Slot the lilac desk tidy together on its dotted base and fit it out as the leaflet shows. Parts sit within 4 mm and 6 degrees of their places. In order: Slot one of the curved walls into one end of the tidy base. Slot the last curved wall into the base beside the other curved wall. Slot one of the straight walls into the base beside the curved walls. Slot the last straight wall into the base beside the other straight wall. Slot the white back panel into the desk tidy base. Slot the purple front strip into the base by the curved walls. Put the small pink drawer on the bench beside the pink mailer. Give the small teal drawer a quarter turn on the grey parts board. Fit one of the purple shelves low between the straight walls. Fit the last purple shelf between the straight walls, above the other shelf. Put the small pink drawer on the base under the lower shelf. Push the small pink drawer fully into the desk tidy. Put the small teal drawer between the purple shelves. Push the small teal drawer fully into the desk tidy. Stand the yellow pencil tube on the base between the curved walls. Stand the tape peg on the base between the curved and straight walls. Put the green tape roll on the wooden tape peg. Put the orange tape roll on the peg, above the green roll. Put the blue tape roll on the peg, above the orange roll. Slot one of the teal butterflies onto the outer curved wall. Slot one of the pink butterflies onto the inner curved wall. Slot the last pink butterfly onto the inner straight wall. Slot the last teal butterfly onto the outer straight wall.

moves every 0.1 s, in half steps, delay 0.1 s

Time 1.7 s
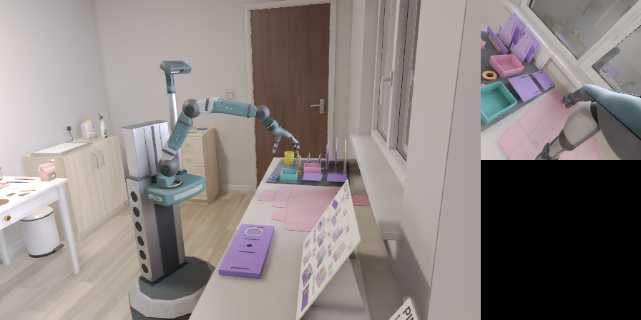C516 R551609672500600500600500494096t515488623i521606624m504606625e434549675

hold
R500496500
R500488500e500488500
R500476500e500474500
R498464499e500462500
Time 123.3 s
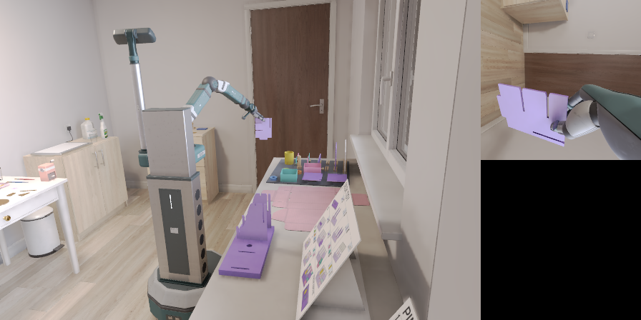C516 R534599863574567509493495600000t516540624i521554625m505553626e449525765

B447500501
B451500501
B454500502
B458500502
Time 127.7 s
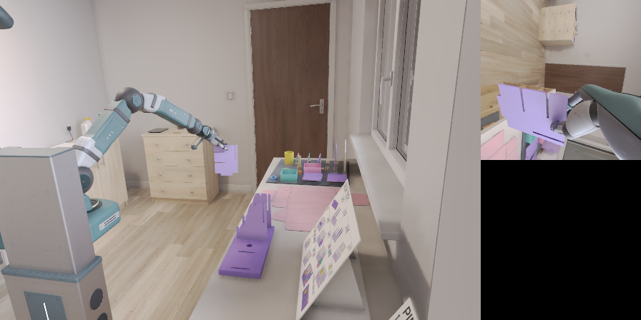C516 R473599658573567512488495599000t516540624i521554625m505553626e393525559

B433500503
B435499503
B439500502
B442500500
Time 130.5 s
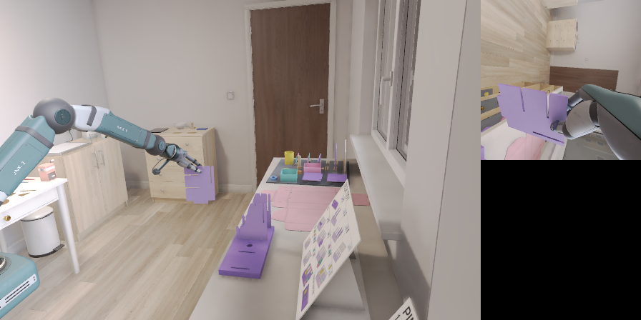C516 R451599573573567514486495599000t516540624i521554625m505553626e374525472

B491500500
B490500500
B490500500
B490500501
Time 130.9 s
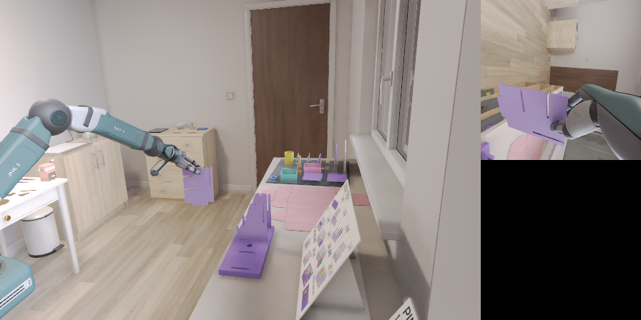C516 R450599569573567514486495599000t516540624i521554625m505553626e373525468

Rt501517493m500494496 B490500501
B490500500
B489500500
B489500500
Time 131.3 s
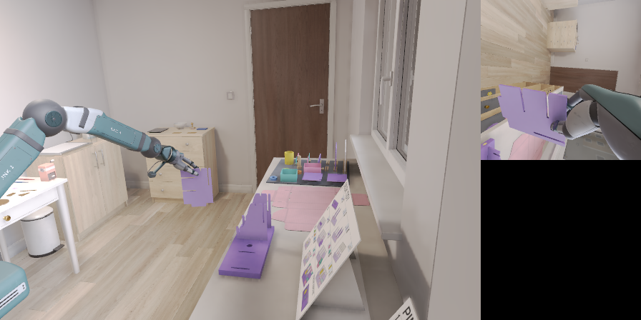C516 R449599565573567514485495599000t516540624i521554625m504553625e372525464

B490500501
B490500501
B490500500
B490500500
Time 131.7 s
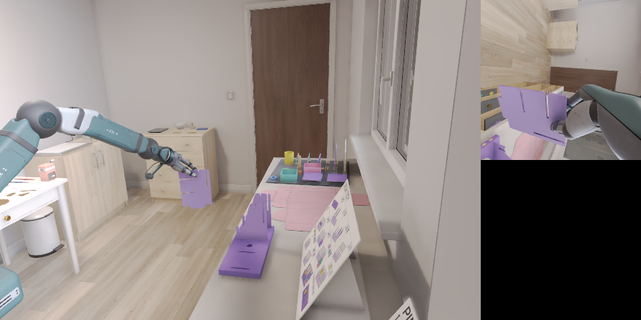C516 R448599560573567514485495599000t516540624i521554625m504553625e371525459

B490500500
B491500500
B492500500
B492500501
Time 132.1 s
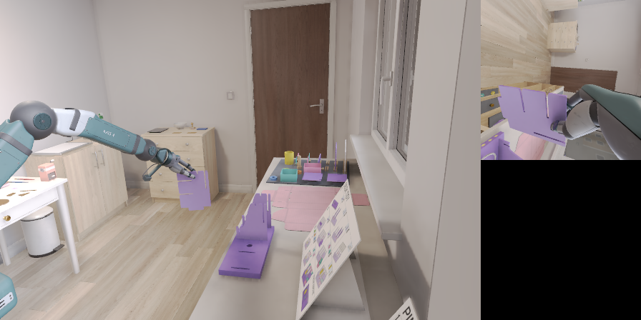C516 R447599556573567514485495599000t516540624i521554625m504553625e370525455

B493500501
B494500500
B494500500
Rm500495498 B495500500
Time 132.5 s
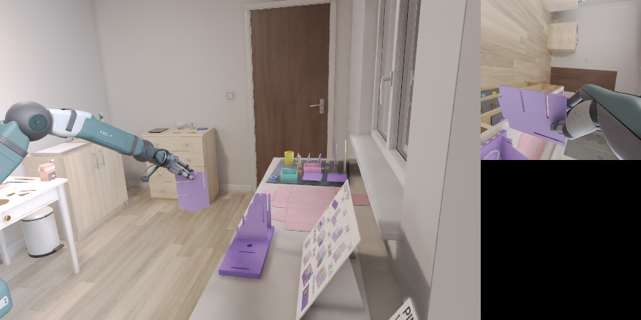C516 R446599553573567514485495599000t516540624i521554625m504553625e369525452

B496500500
B497500500
hold
B499500500
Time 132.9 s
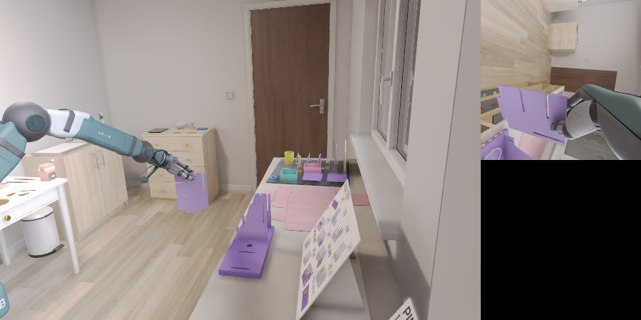C516 R446599552573567514485495599000t516540624i521554625m504553625e369525450

hold
hold
hold
hold
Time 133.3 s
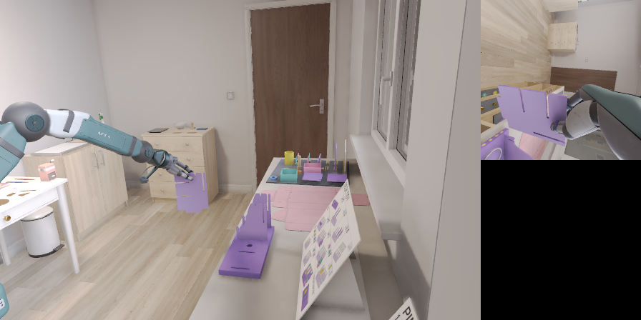C516 R446599551573567514485495599000t516540624i521554625m504553625e369525450

hold
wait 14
R519506487500504500500
R541514470500506497500
R563520456500510497500
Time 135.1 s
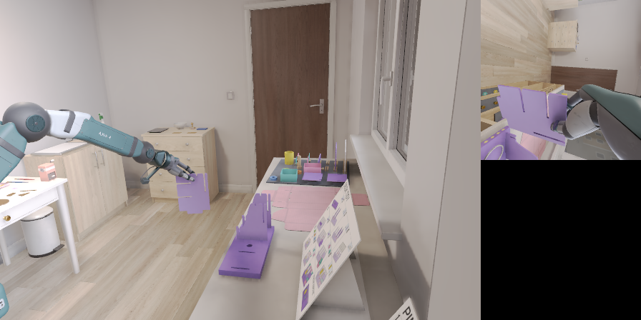C516 R449600549574567513487495599000t516540624i521554625m504553625e369525450

R574522447500512497500
R579524443498512496500
R583526441498512496500
R583526441498512496500
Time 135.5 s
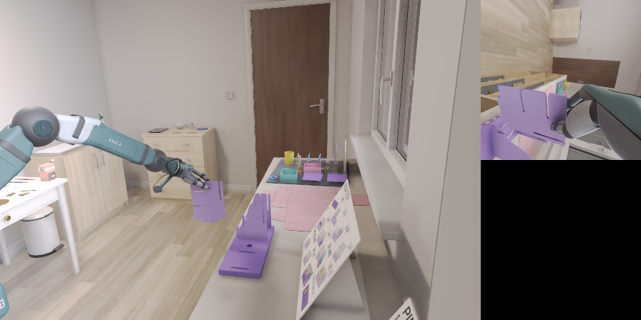C516 R465605538576565506495497600000t516540624i521554625m504553625e376527448

R583528441498512496500
R583524441498512496500
R582526440498512496500
R577530444498512496500
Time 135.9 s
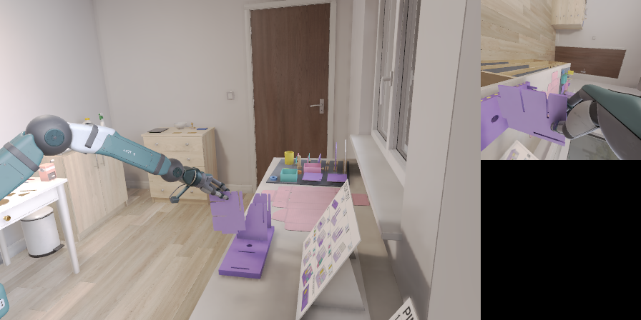C516 R480610526578563498503498600000t516540624i521554625m504553625e384533445

R568536453500510497500
R544544470498506499500
R518546486498502499500
R505530493
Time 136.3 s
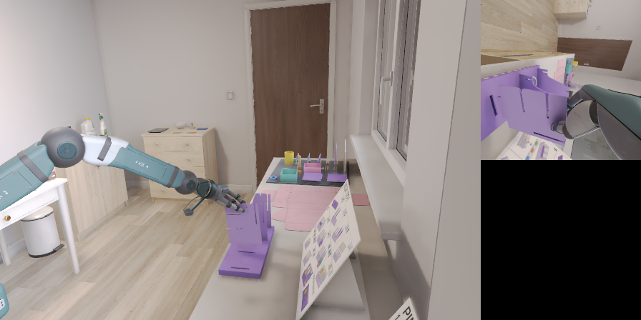C516 R495619516578562492511500599000t516540624i521554625m504553625e391540444

hold
Rt500517493i499489495m500495498
hold
R499500502
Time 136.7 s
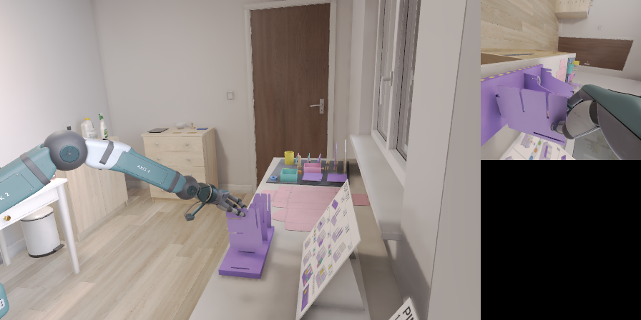C516 R495622516579561492511500599000t515540624i521553625m504553625e392542444

R499504502
R497506500
R498506499
R500506500
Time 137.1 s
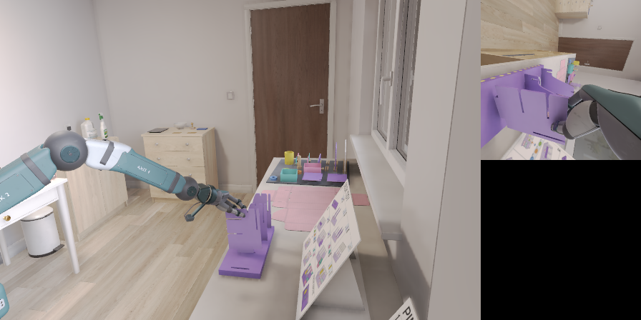C516 R495622516579561492511500599000t515540624i521553625m504553625e393543445

R501510498502502501500
R501514498500502503500
R500500500500500500500
hold
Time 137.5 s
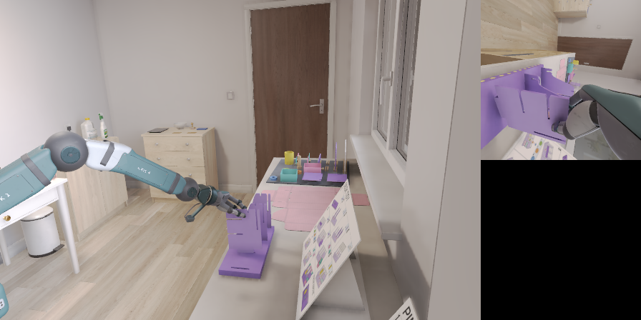C516 R495623516578562492511499599000t513540624i521553625m503554625e393543445

hold
hold
Rt503517493i499491496
hold
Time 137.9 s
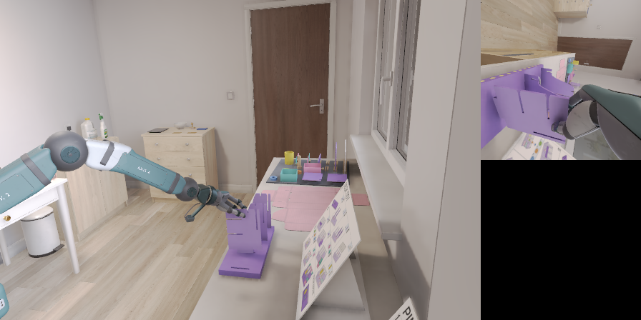C516 R495623516579561492511499599000t514540624i521553625m503554626e393543445

hold
R500494500
R500488500
R500490500
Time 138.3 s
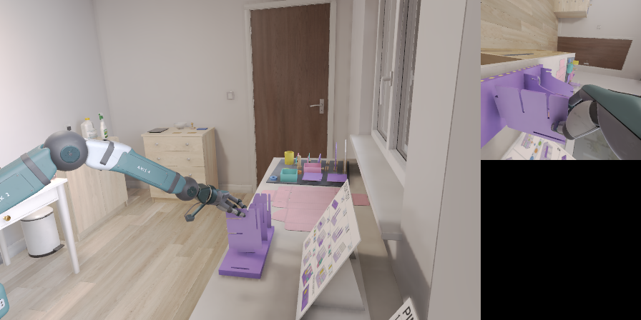C516 R495622516579561492511499599000t514540624i522553625m503554626e393543445

hold
R500498500
hold
hold
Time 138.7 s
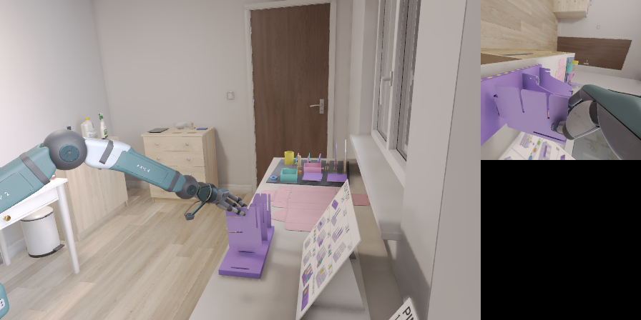C516 R495621516579561492511499599000t514540624i522553625m503554626e392542444

hold
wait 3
R503504495504504501500
R507508490509506501500
Rt503516494i499490496m501494497
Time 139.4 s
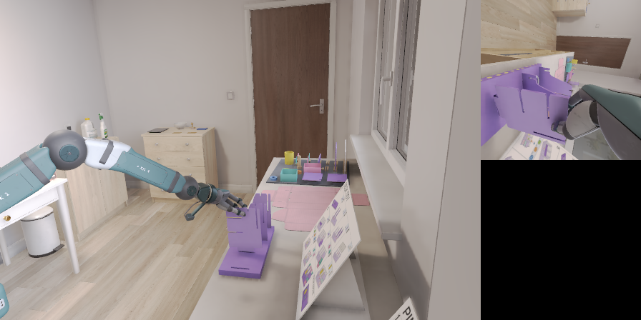C516 R495622515578562492513496599000t514540624i522553625m503554626e392542444

hold
R500498500
hold
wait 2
R502500501
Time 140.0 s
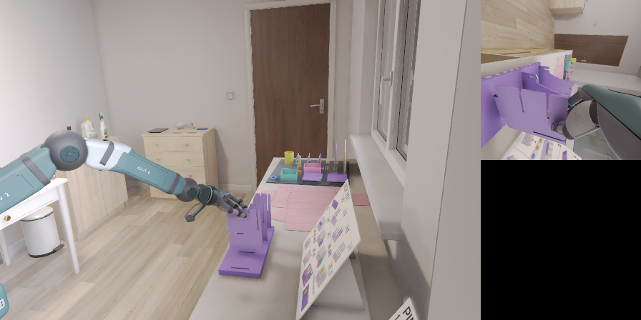C516 R496622514578562492514495599000t515540624i522553625m504554625e393542444

hold
hold
R500498500
hold
hold
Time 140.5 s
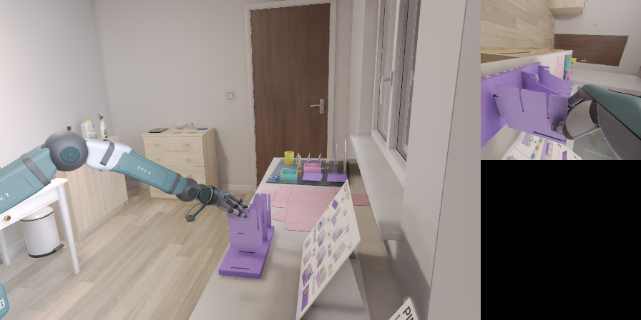C516 R496622515578562492514495599000t515540624i522553625m504554625e393543444

hold
R500504500
R500508500t504517494m500493497
R500510500
R500508500
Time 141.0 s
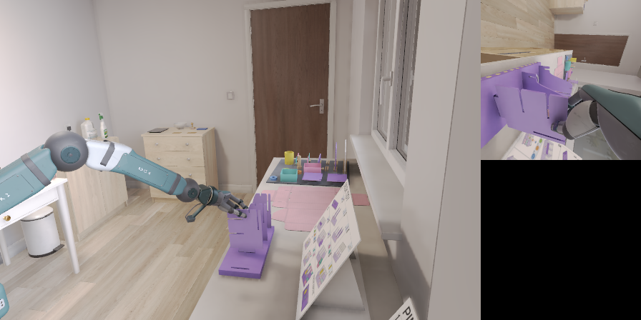C516 R496623515578562492514495599000t515540624i522553625m504554625e393543444

R501508498502502501500
R503510500
R503512500502502501500
R502510497502502501500
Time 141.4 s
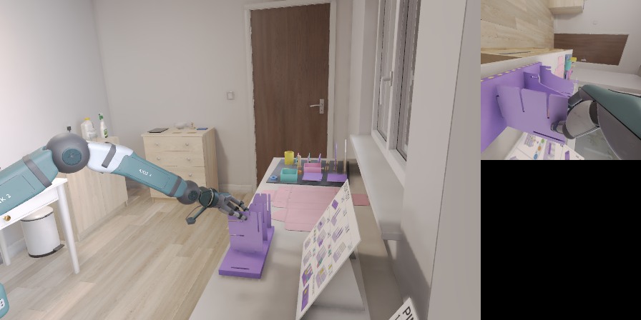C516 R496625515578563492515494599000t515540624i522553625m503553626e394544444

R502508497503502502500
R504508498
hold
hold
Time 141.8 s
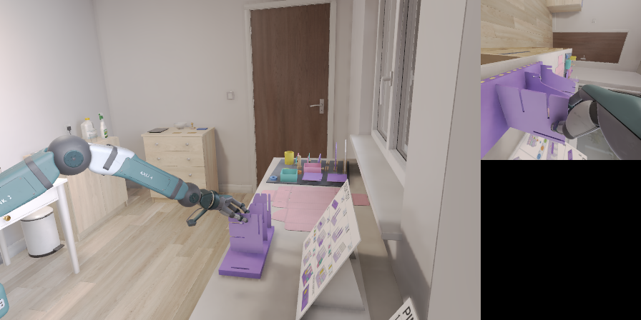C516 R497626514577563492516493598000t515540624i522553625m503553626e394546445

R502500501500500500500
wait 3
Rt503514495i499492497m501494497
Rt501506498i499497499m500498499
Rt500499500i500501500m500501500
Rt500497500i500503500m500503500
Rt500496500i501505500m500505500
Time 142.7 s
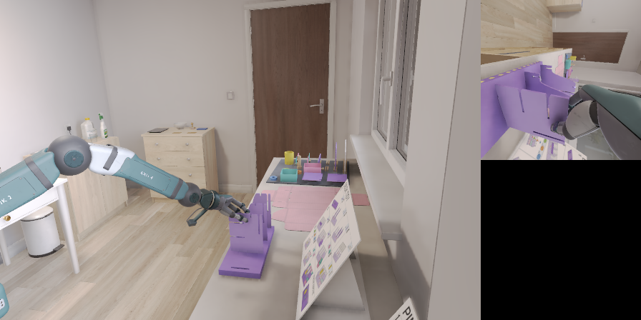C516 R497626514577563492516493598002t515538624i522555625m503555626e394546445

Rt501492500i500509500m500510500
R500500500i500507500m500507500
Rt500496500i499504500
hold
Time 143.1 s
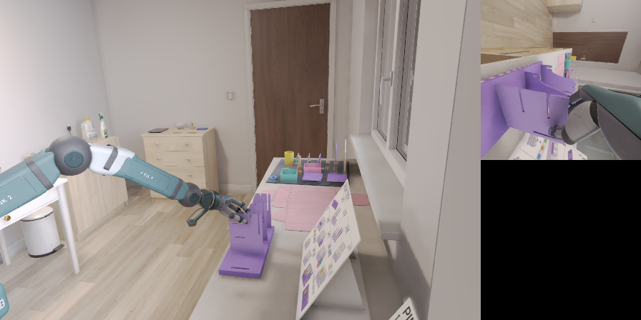C516 R497626514577563492516493598017t515531624i522563625m504564626e395546445

hold
hold
R498484499
R500466497
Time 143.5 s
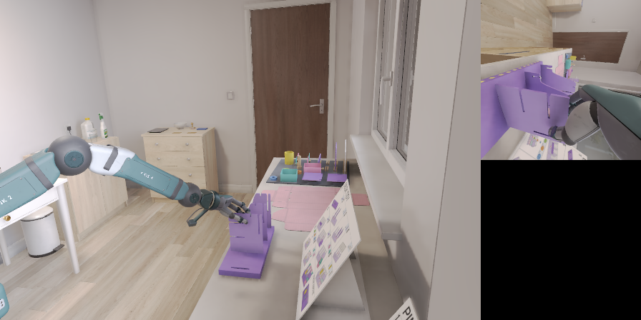C516 R497626514577564492516493598018t515530624i521563625m504564626e395546445

R501456498
R500458500
R500472500
hold
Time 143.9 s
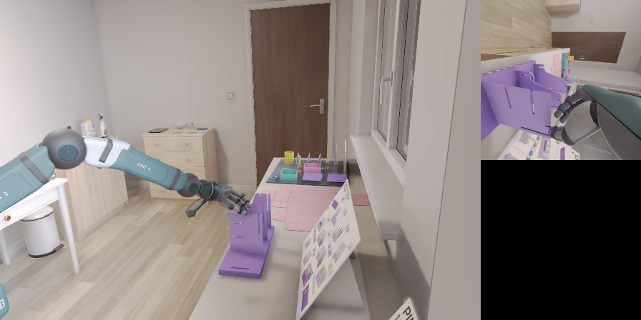C516 R497617514577563492516493598018t515530624i521563625m504564626e393541443

hold
hold
R505476489500502500500
R513458475500504500500
R528464446503510500500
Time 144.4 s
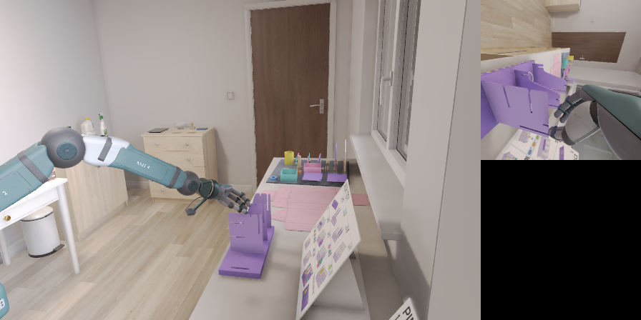C516 R498615513577563492517493598018t515530624i521563625m504564626e392539442

R543484422503514500500
R549494410501514498500
R551498404502516497500
R551496404502516497500
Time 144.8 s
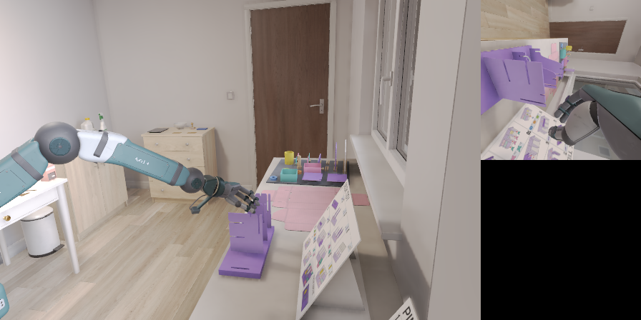C516 R505610498576563486525491596018t515530624i521563625m504564626e394536436

R551498404502516497500
R549498403502516497500
R549498403500516497500
R548498401500516497500
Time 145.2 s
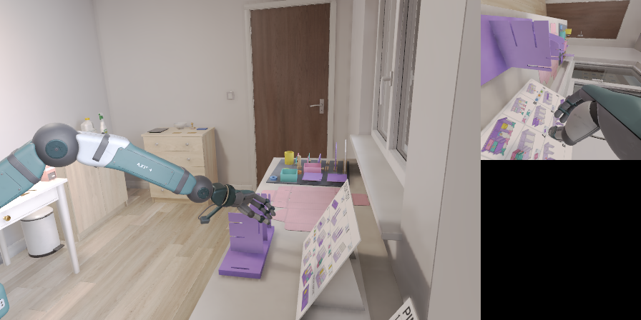C516 R516610477576562478537488592018t515530624i521563625m504564626e398536428

R545498399502516497500
R541496397502516497500
R536496398501516496500
R530498396501516496500
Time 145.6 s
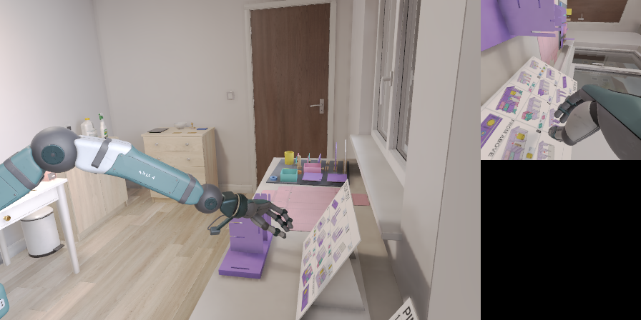C516 R526609455574560469547487587018t515530624i521563625m504564626e401537421

R526498394501516496500
R523496391501516496500
R519498391500516497500
R516498391501516498500
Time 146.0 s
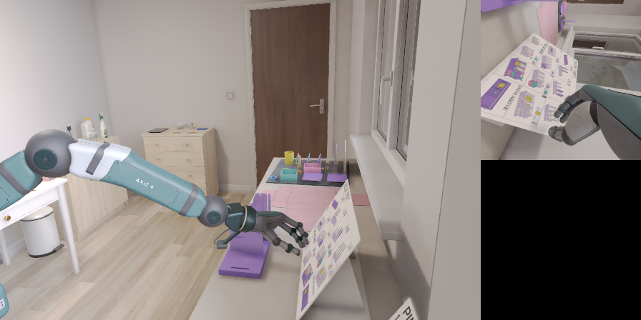C516 R531608432571558461557484581018t515530624i521563625m504564626e403536412

R515498393502516497500
R513498392501516496500
R513498392500516497500
R515496393500516497500
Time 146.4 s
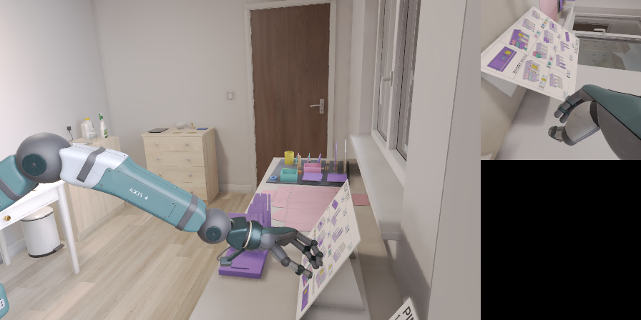C516 R534608409568557454566482573018t515530624i521563625m504564626e405537404

R516496398501514496500
R511498415501512496500
R506498436500508497500
R504498463498504499500
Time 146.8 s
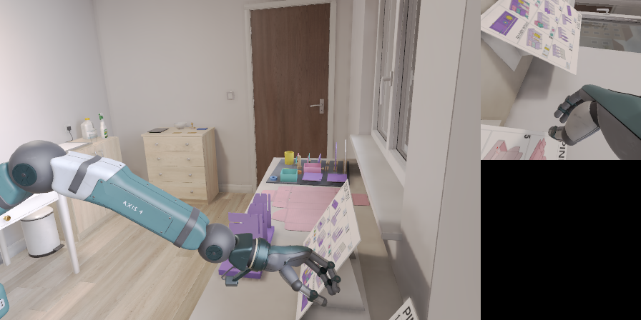C516 R537607387564556447573480566018t515530624i521563625m504564626e406539396

R501500488500502500500
hold
hold
hold
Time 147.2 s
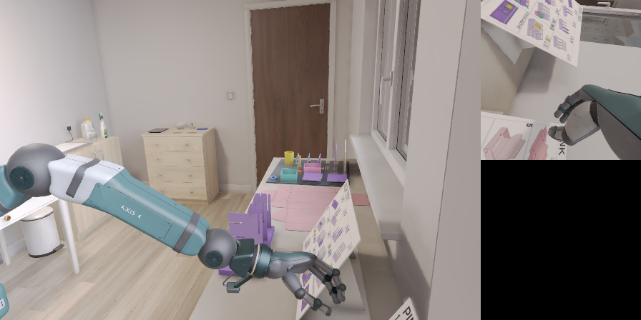C516 R537607383563556445574480564018t515530624i521563625m504564626e406539395

B502500500
B506500501
B511500501
B516500502
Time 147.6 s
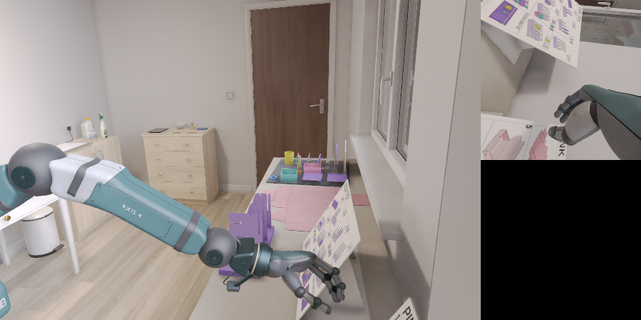C516 R538607384563556445574480564018t515530624i521563625m504564626e407539396

B520500502
B524500503
B529500503
B533500504
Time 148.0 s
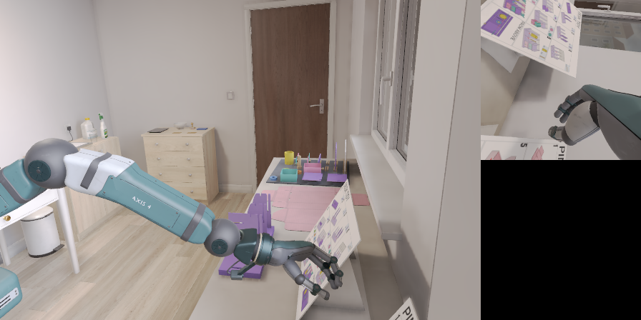C516 R539607393563556446573480565018t515530624i521563625m504564626e408539405

B537500504
B541500505
B545500505
B548500506
